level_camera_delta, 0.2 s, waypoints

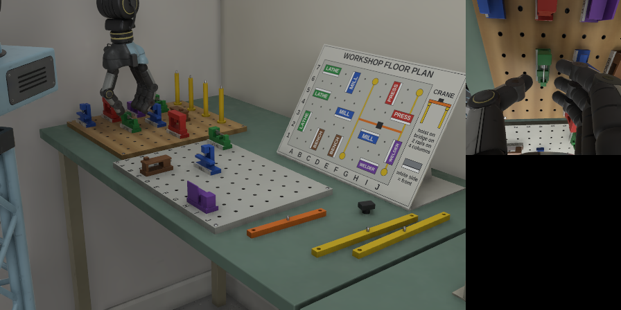R -283 468 1650, 5 100 3, 82 -6 58, 35, tips 0 -30 176, 30 28 178, 0 28 178, -30 28 178. Camera 539, 0 35 94, 100 0 0

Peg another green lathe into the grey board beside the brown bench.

R498500503501498500501t500499500i500500500m500500500r500500500
